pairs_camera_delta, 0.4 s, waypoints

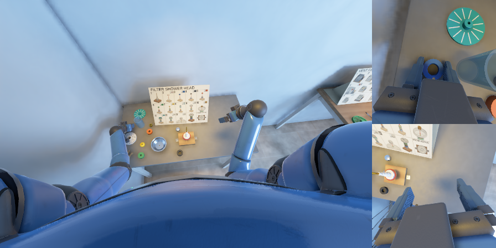R 245 -41 742, -20 9 98, 89 -40 22, 94. L -443 13 1003, -7 -15 99, 99 -9 5, 43. Base. Camera 905, 0 -48 -88

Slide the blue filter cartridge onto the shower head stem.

R: position x=+0 y=+0 z=+1 | L: position x=+0 y=-1 z=-22 grip=-8 | base forward=+0 left=+0 turn_left=+0.0
